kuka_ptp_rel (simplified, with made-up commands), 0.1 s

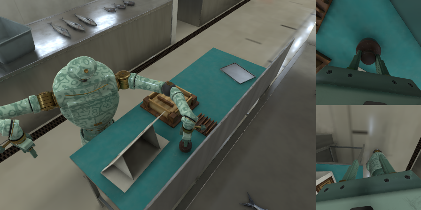R joints 153 80 -113 123 -120 133 -135, 403 -373 188, 0 0 -100, -76 -64 0, 60. L joints 105 53 -84 64 -132 117 26, 621 448 77, 0 0 -100, 81 -59 0, 39. Torso joints 185. Base. Camera 1236 -25 1162, -64 30 -71, 42 91 0

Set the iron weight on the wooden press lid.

R: PTP_REL {A1 -0.07, A2 -0.10, A3 0.01, A4 -0.03, A5 0.06, A6 -0.09, A7 0.10}
L: PTP_REL {A1 3.75, A2 -0.66, A3 -1.65, A4 -1.42, A5 -0.70, A6 3.45, A7 -2.67}
L: GRIP(28.8)
